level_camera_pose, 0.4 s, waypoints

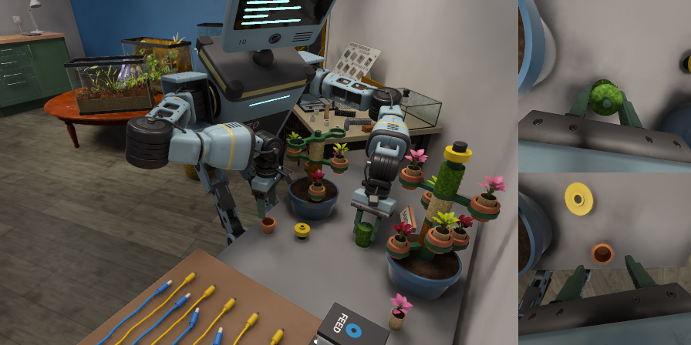R 14 576 779, 0 100 -1, -42 -1 -91, 69. L 304 632 721, -17 97 -20, -77 0 63, 43. Base. Camera 1373, -1 50 86, 100 2 0
R504644445500600499458499409069 L576658430483597480423500563043 B500500500

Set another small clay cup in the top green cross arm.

L576621436483597480423500563028
